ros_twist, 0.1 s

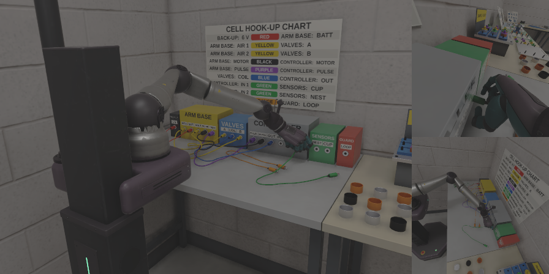R 722 -206 47, 47 0 -88, 0 -100 0, 17, tips 16 24 107, 17 68 108, 7 44 67, -10 42 58, -22 40 53. Base. Camera -544 -618 509, 79 54 -29, 56 -83 -4

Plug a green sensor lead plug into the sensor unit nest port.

twist: {linear: {x: -0.002, y: 0.000, z: 0.003}, angular: {x: 0.00, y: 0.00, z: 0.00}}
gripper: {position: 0.015}
thumb: {thumb_x: 0.000, thumb_y: 0.000, thumb_z: 0.000}
index: {index_x: 0.000, index_y: 0.000, index_z: 0.000}
middle: {middle_x: 0.000, middle_y: -0.003, middle_z: 0.018}
ring: {ring_x: 0.000, ring_y: -0.010, ring_z: 0.002}
little: {little_x: -0.002, little_y: -0.004, little_z: 0.015}
cmd_vel: {linear: {x: 0.000, y: 0.000}, angular: {z: 0.00}}
